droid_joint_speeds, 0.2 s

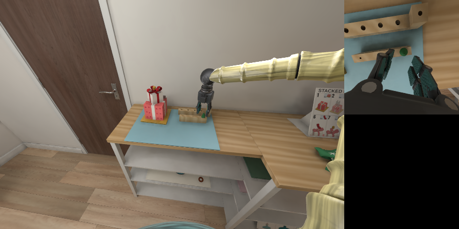R joints 134 45 43 104 -68 -72 -96, 746 -301 115, 7 -5 -100, -64 -77 0, 47. Torso joints 579. Camera 137 -13 544, 81 -11 -58, -13 -99 0

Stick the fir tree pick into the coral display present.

[-0.02, 0.04, -0.01, 0.04, -0.04, 0.05, -0.14, 0.58, 0.000]
